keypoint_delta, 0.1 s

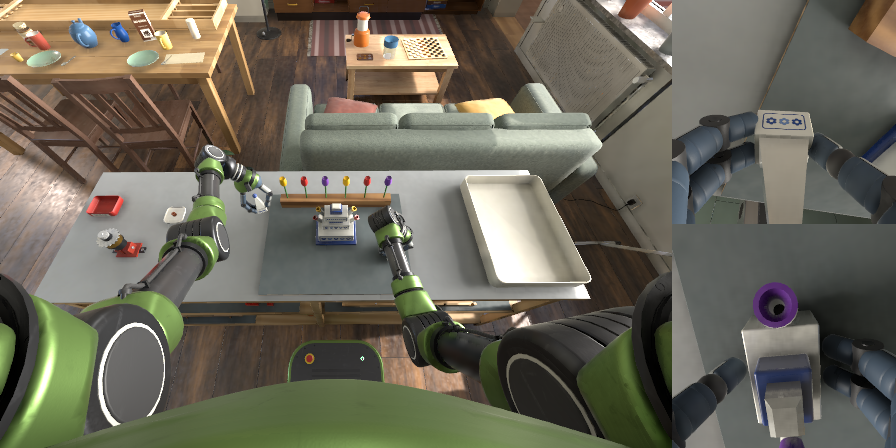R 216 900 395, 0 100 -1, -100 0 -2, 52, tips 0 -35 146, 12 34 147, -12 34 147. L -281 805 533, 18 96 -23, 94 -9 33, 30, tips 0 23 144, 12 -25 146, -12 -24 146. Base. Head 0 60. Camera 1734, 0 87 49, 100 0 0

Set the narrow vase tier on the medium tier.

R501502500490499500508499500t500505500i500495500m500495500 L500500500486501495514498505t500481493i500518494m500520493 B500500500
